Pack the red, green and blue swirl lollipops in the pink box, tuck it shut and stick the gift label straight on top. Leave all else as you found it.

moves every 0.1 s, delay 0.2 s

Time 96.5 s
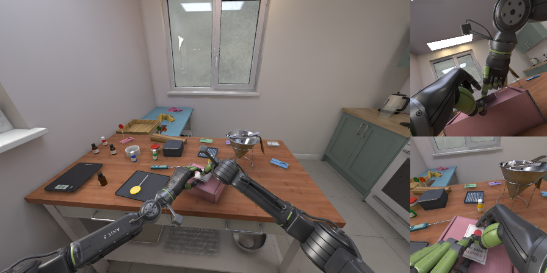C528 R499612375444576532548499588010t517528625i516564625m506543574r490540566l479539560e572598292 L492608363560545566480588458016t514476624i515434626m507457574r490460564l479461559e398608275

Ri499503501 L494501487
Rt499507499i500499500m500500499r500500499l500501499 L492500483
Rt499512498i501496499m500500497r500500497l500500497 L489499478
R503506500t496504500i498508502m500500501r500500501l500501500 L487497476t502503500
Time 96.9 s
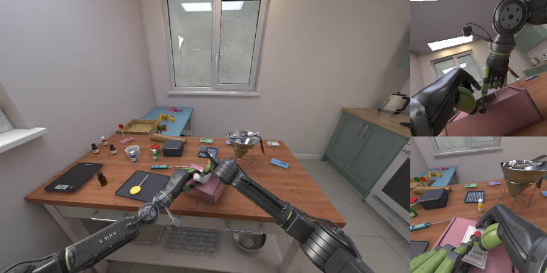C528 R499612374443576532548499588010t517526624i516559624m506543574r490540566l479539560e572598292 L490608360560545566480588458013t514474624i515434626m507457574r490460566l479461559e396608273

R503497501499501499500i498511502r500500501l500500501 L485494486500499501500
R502489498t494499500i497513502m500500502 L485491502500498502500t501499500e487485500
R497490492i498510501 L481488511499497503500t500496500
R493497485t500499500i500501500 L475485512499497504500t499495500
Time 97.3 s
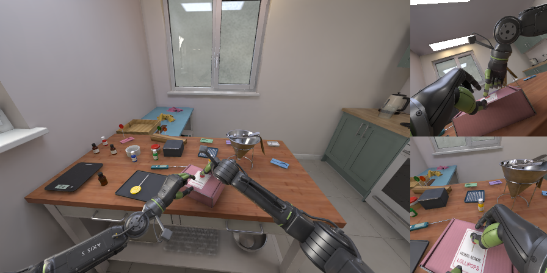C528 R499612374444576532548499588004t518531624i517557624m506543573r490540565l479539558e572598292 L486607353560545566480588458016t516476625i515434626m507457574r490460566l479461559e390606267

R495505487i500497500 L472483512499497504500
R499510494 L472483513499496504500
R501507499t501499500i500497500 L472484514499496505500
R501503500 L472484514499496505500
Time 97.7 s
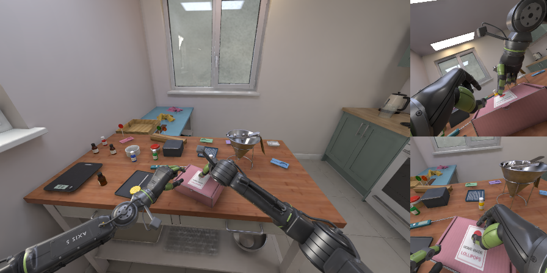C528 R497611370444577531549500587011t514530624i515568625m506543574r490540566l478539559e572599291 L474601358554549568477587455012t515472625i515434626m507457574r490460566l479461559e383596267

R501497500 L472484514499496504500
R500491498i500499500 L472485514499496504500
R496491491e500496502 L472484514499496504500
R493497484 L474484512499496504500
